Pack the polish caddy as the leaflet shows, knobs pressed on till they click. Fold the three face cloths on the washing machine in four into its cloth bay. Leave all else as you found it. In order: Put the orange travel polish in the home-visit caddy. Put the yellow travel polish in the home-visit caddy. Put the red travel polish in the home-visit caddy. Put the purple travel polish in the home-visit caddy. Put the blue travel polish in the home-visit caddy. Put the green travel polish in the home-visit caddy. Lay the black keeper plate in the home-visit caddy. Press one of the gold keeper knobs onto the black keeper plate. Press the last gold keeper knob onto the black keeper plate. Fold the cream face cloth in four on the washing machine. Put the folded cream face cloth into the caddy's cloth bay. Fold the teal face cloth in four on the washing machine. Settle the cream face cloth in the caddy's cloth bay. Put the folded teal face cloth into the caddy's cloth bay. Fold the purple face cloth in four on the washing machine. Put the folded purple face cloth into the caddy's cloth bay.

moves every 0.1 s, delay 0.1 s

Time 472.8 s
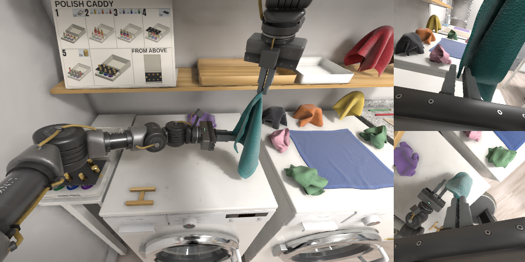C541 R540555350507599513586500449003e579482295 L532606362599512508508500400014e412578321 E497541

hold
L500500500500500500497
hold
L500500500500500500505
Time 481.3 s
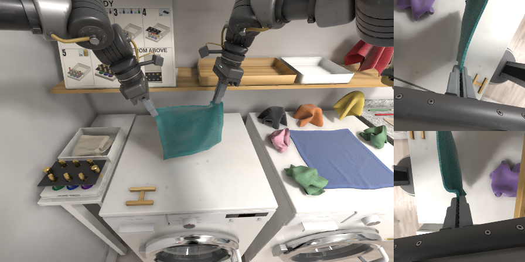C541 R513576373476597493474500597003e561502316 L462580360529595507526500403003e403503304 E497541

hold
hold
hold
hold
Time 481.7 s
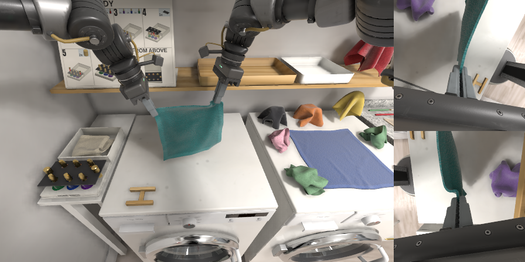C541 R513576373476597493474500597003e561502316 L462580360529595507526500403003e403503304 E497541

hold
hold
R502502496 L500502495
R503505492 L501504491
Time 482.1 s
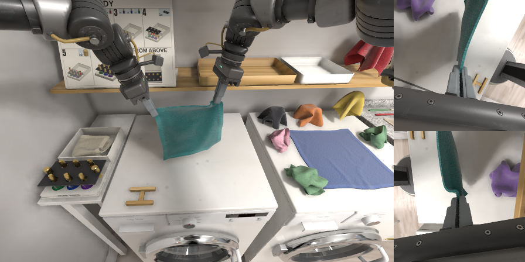C541 R513576373476597493474500597003e561502316 L462580360529595507526500403003e403503304 E497541

R505507489 L501506488
R505507488e515501501 L502507487
R505508487 L502509486
R505510486 L503511486500500500500
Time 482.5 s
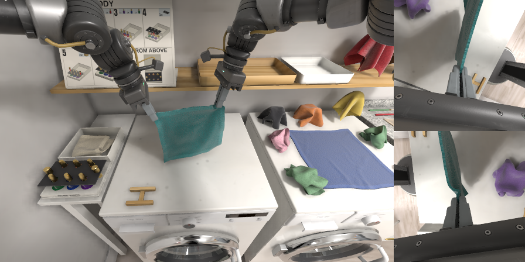C541 R514579369476597494474500597003e566502316 L463582356529595508526500403003e400504303 E497541

R505512485 L503512485e495501498
R505514483 L504513483
R505516482501500500500 L504515481501500500500
R505517480502500500500 L505518480502500500500
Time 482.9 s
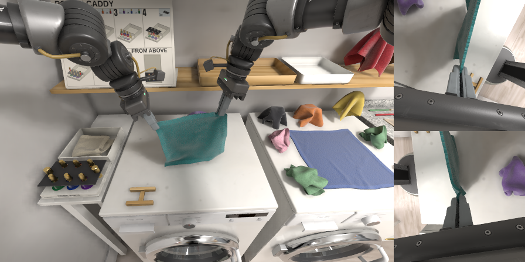C541 R516584364476597493474500597003e573503315 L464587350529595508526500403003e398505302 E497541

R506519479502500500500 L505520479502500501500
R506520479502499500500 L505520478502500501500
R506521478502499501500 L505521477
R506521478502500501500 L505520478502500500500
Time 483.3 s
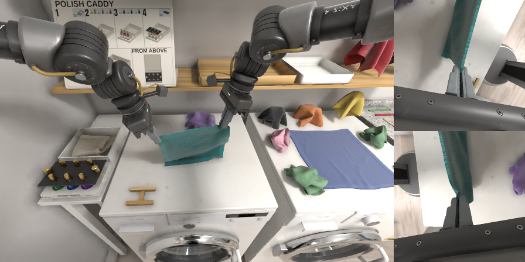C541 R518591356476597496474498597003e581505315 L466595342528595510526503403003e396507303 E497541

R506520478 L505520479
R506519479 L505519479
R506517480 L505518479
R506516481 L505517480
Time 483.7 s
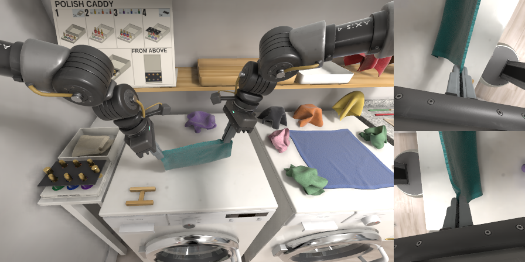C541 R520599347475597498475496597003e588508315 L468603333528595512526504403003e395511305 E497541

R506516480 L505516480e508503505
R505516480 L505515481e509503505
R505516481 L505515481
R505516481 L505516480
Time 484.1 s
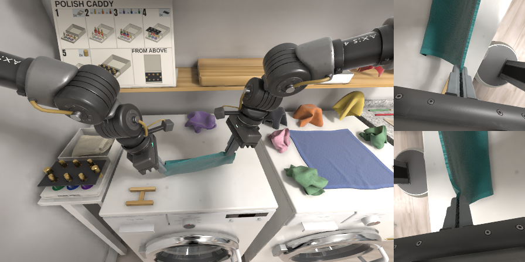C541 R522606339475597498475495597003e592511316 L471609326528595512526504403003e398513307 E497541

R505515482 L504515481
R506514481 L504514482
R506514481 L504514482
R505514481e503504501 L505514481
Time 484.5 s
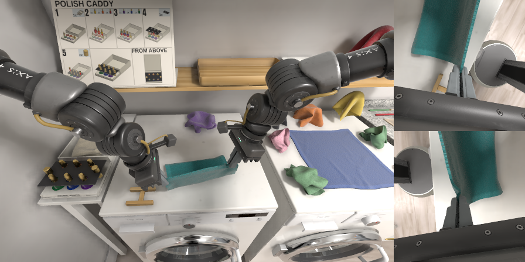C541 R525612332475597498474496597003e595514316 L473615318528595512526504403003e401516310 E497541

R505514482e502505502 L505514481
R504513483e505510503 L504513483
R503508489e505510503 L502508489
hold
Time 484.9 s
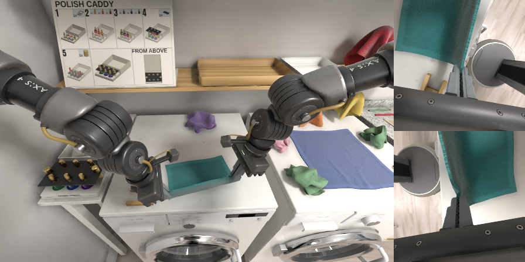C541 R526618325475597498474496597003e596517317 L475621311528595512525504403003e405519314 E497541

L500500499
R500500500
hold
hold
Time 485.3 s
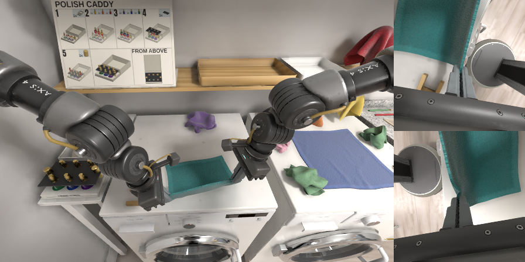C541 R527618324475597498474496597003e597518318 L475622310528595512526504403003e406520314 E497541

R500500505498499499500 L499500505498499500500
R498501511496499498500 L498501510495499499500
R496502515494500498500 L496501515494500499500
R496502516493500498500 L495502516493500498500
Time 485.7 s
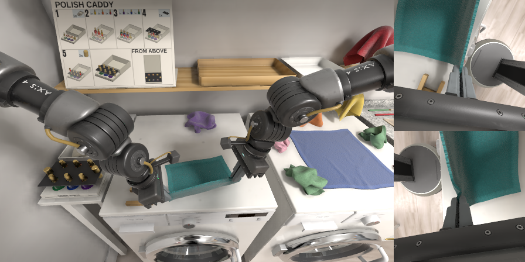C541 R526619326476597495474498596003e595518319 L474622312529595509526501404003e404521314 E497541

R496502517493500498500 L495502517493500498500
R497502518493500498500 L496503517493500498500
R497503519493500498500 L496503518493500498500
R496504520493500498500 L496504519493500498500
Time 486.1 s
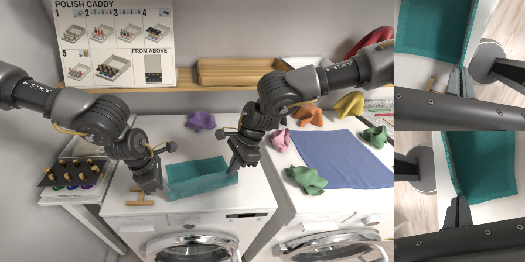C541 R525620332478597486474509596003e591520321 L473623318531595500526491404003e398525313 E497541

R495505523492500498500 L495505521492500498500
R495506525492500498500 L494505523492499498500e500508502
R495506528492499497500e472515512 L494506526491499498500
R495507528492499497500 L494508527491500498500
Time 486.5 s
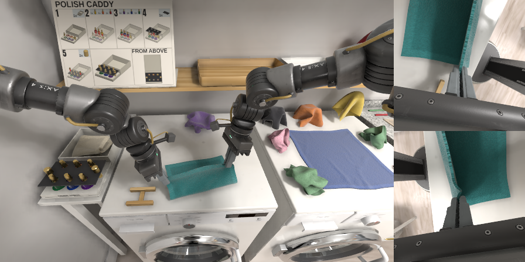C541 R523621341480595475475520595003e583524325 L471625327534593490525481405003e396529314 E497541

R495509526492500497500 L494509525492500498500
R496510524493500498500 L494509522493500498500
R497509519495500498500 L496509517495500499500
R498508515496500499500e475518506 L497508514496500499500
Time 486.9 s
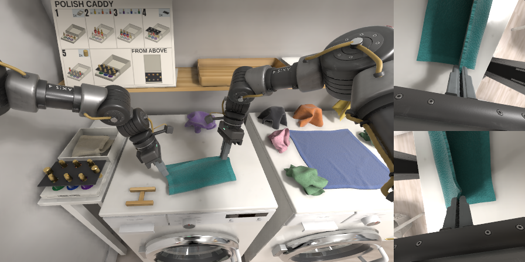C541 R521625351484592465475531592003e569530329 L469628336537591480525469408003e398534316 E497541

R498508513496500499500e476519505 L498508512496500499500
R498508512496500499500 L497508511496500499500
R498509512496500498500 L497508511496500500500
R498508511497500498500 L497508509497500500500
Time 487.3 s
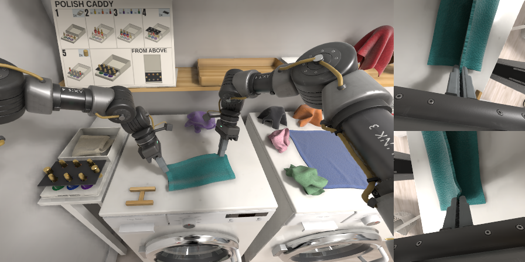C541 R519628357485590460475536590003e559537331 L468631342538589475524464410003e401537318 E497541

R499509509498500498500 L498508508497500499500
R500508507498500499500 L499508506
R500509504 L499509504498500500500
R500508503 L500509503
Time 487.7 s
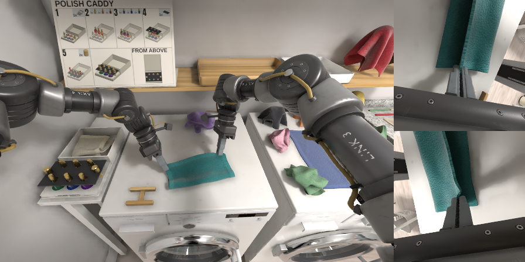C541 R519631361486589456476540589003e550542331 L467635345539587471523460411003e404541320 E497541

R501505502
hold
R500500499 L499500499
hold
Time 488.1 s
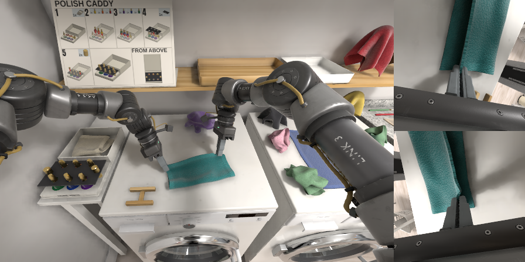C541 R519633362486589456476540588003e549545331 L467637346539587470524459412003e405543320 E497541

hold
hold
R500504503503500500500 L499500502
R499506506506500501517 L499499504500500500517
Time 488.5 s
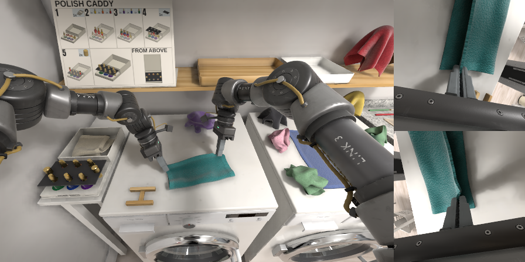C541 R519634362486589456476540588003e549545331 L467637346539587470524459412003e405543320 E497541

R500505505506500501500
R501501503503500501500
L500500500
hold
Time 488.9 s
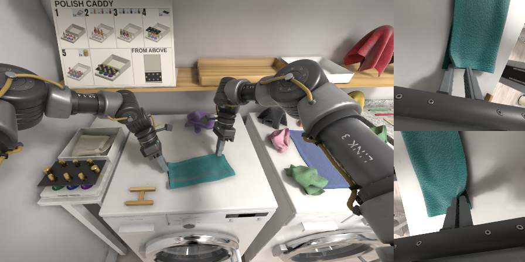C541 R518635364485591462476534591003e552544332 L466637347539587470524459412020e406543321 E497541

hold
hold
hold
hold
hold
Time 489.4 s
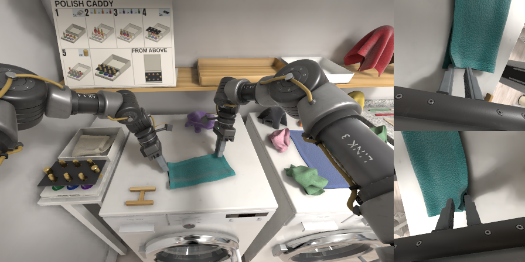C541 R519635364485591461476534591020e552544332 L466637347539587470524459412020e406543321 E497541

hold
R502498503502500500500 L496498501
R505496506503500501500 L492496502
R508493507504500501500 L490492502
R508491506505500502500 L491490501
R507488504507500502500 L492487499502500500500
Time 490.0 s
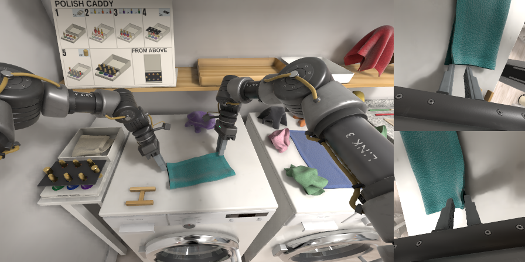C541 R520634366484592464476531592020e555543332 L464636348539587470524459412020e404542320 E497541

R507484503508500502500 L493485498504500501500
R507480501509500502500 L494481496508500502500
R507478500509501503500 L495479496510499503503
R507483498507504504500 L498484496508494504500
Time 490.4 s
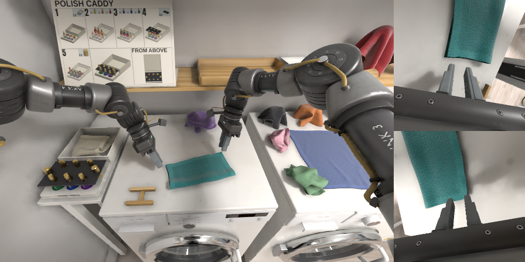C541 R523628367482595474475521594020e565536330 L461630347538589475524465410020e400536317 E497541

R507489496505507505503 L502492497504487504504
R507494496503509505500 L504498499502483503500
R507495496502510505504 L504499499502483503500
R506495496502510505500 L503498499502483503500
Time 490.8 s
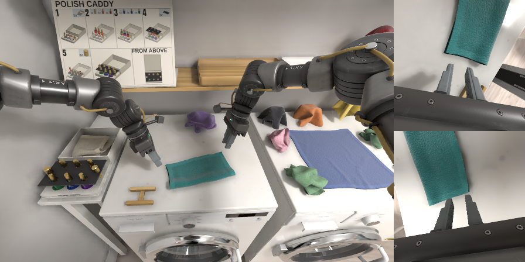C541 R526623366474595484482511598023e579532328 L461625346536593488539473412024e395532315 E497541

R507494495503510506500 L504498498501483503503e498496498
R507494495503510506500 L503498498501483503500
R508494495502510506500 L504498498501483503500
R508494495502510505500 L503498498502483503500
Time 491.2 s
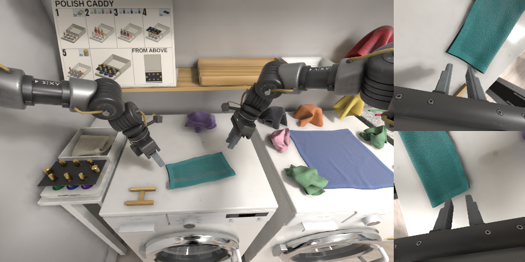C541 R528621364465593492495507600025e592533325 L463625346534594498559477423027e394531314 E497541

R507494495502510505504 L503498498502483503504
R507494496503510505500 L503498498502483504500
R507494496503509506506 L503498498502482504500
R508494496503509506500 L503498498502482503500
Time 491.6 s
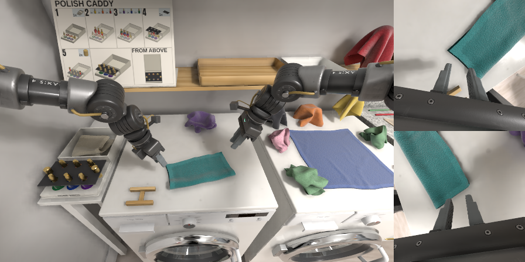C541 R531618363458591500508504600026e604534320 L464624345529596508577482439031e395530314 E497541

R508494495502510506500 L503498497501483503503
R508494495502510505500 L503498497501483503500
R507494496503510505503 L502498498501483503500e516491503
R508494496503510505500 L502498498502483503500
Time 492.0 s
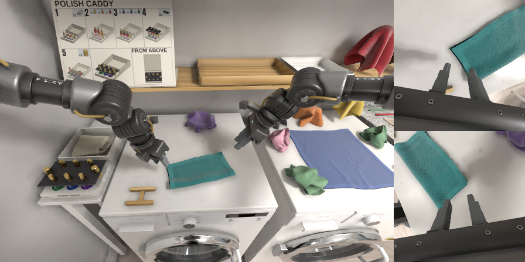C541 R534616361452587509521502598031e614537315 L465623344522596516590487459034e398528315 E497541

R508493496503510506500 L502498498502483504504
R508493496503510506500 L503498497502483504500
R508494496502509506503 L502498497501483503500
R508494496502509505500 L502498497501482503500
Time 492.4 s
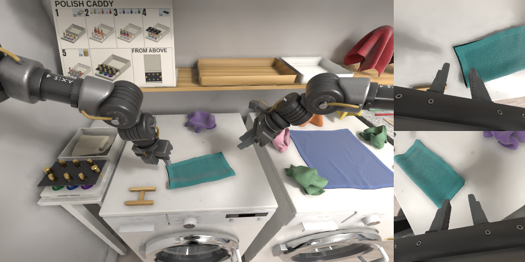C541 R537613359448583520535499594034e622539309 L466623343512597522598492481038e405525316 E497541

R508494496503510505500 L502498497502482503500
R508494496503510505500 L502498497502483504500
R509494495503510506503 L502497496502483504504
R508493496503510506500 L502497496501483504500
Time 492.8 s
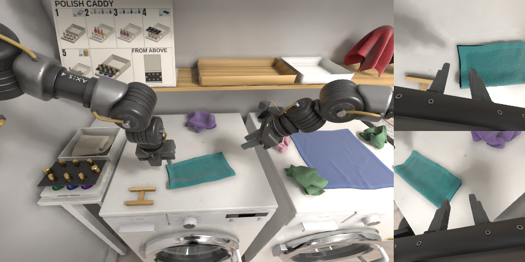C541 R541611358445578530547499588037e629542303 L467622342503597526600496505038e413523317 E497541

R508494496502509505500 L502498497501484503500
R505496498501506503500 L501499498501489502500
R502498499
hold
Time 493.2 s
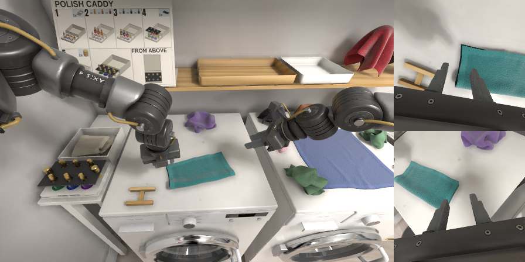C541 R544609357444573539557500582040e634544298 L467621341493596527597500525042e421522318 E497541

hold
hold
hold
hold
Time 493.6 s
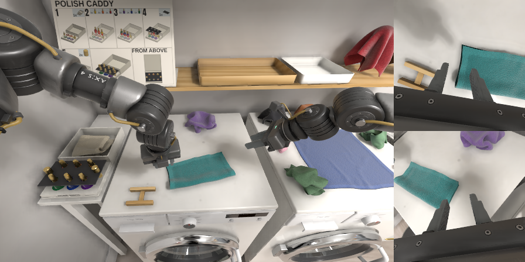C541 R544609356444573539557500582040e635544298 L467621341493596527597500526042e422522318 E497541

L488499510501501501497
L476498519501502503495e485497497
R499500500 L469497524502503504500e482496496
L469497524502503504497
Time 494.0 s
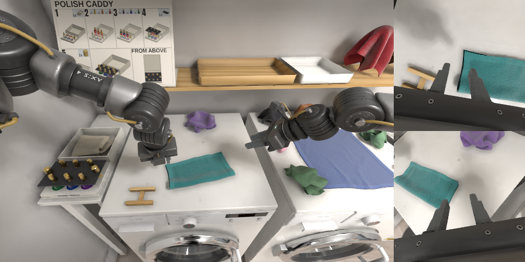C541 R544609356444573539557500582040e634544298 L463621344491596528597501525037e418521318 E497541

L470497523502503504500
L469498522502503504497
L469498521502503504500
L469499521502502504500
